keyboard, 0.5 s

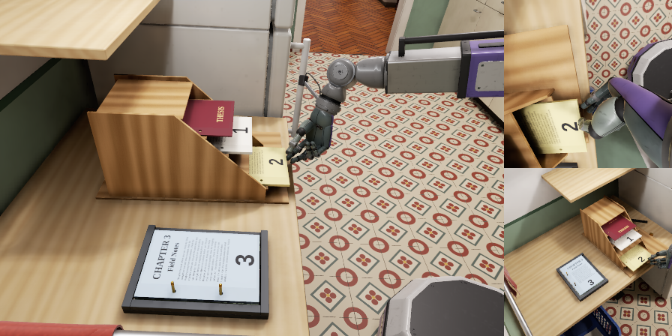R 124 532 740, -68 41 -61, 30 91 27, 17, tips 15 32 122, 24 64 123, 7 64 123, -9 31 78, -18 32 70. Base. Camera 576, 3 62 79, 100 -4 0

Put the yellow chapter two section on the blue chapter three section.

> a31 f2 x11 thumb 0 6 0 index 0 -3 0 middle 0 -6 0
